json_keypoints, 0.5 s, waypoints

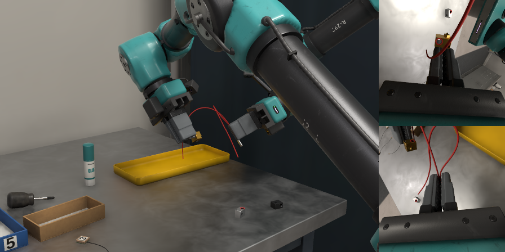R 647 -23 135, 33 81 -48, 83 -49 -27, 5. L 651 116 147, -59 -19 -79, -80 -4 60, 5. Camera -155 692 437, 78 -57 -27, -59 -81 2
{"right": {"points": [607.8, -120.5, 193.3, 637.0, -17.0, 138.6, 657.6, -29.3, 132.0]}, "left": {"points": [721.6, 139.7, 241.6, 641.3, 116.0, 154.7, 660.8, 116.9, 139.9]}}

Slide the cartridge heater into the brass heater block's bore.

{"right": {"points": [622.0, -112.5, 186.2, 637.7, 3.6, 158.3, 657.3, -1.6, 155.3]}, "left": {"points": [716.7, 144.2, 239.5, 636.6, 119.9, 152.9, 652.6, 120.6, 140.3]}}
